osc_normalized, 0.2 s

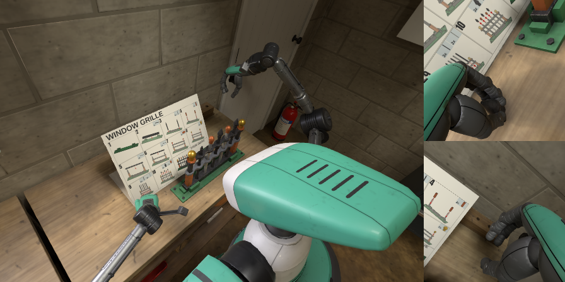R 523 -319 326, 0 2 -100, 100 1 0, 25, tips 15 27 125, 23 67 125, 6 67 125, -10 40 66, -22 39 60. L 430 119 15, 1 -2 -100, -86 51 -1, 6, tips 15 -35 124, 24 -54 125, 7 -57 125, -9 -41 58, -20 -38 57. Base. Camera 98 321 815, 41 -57 -71, -71 -69 15

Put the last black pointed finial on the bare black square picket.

[0.000, 0.000, 0.000, 0.000, 0.000, 0.000, 0.48, 0.000, 0.000, 0.000, 0.000, 0.000, 0.000, 0.000, 0.000, 0.000, 0.000, 0.000, 0.000, 0.000, 0.000, 0.000, 0.032, -0.007, 0.134, 0.000, 0.000, 0.000, 1.00, 0.000, 0.000, 0.000, 0.000, 0.000, 0.000, 0.000, 0.000, 0.000, 0.000, 0.000, 0.000, 0.000, 0.000, 0.000, 0.000, 0.000, 0.000]
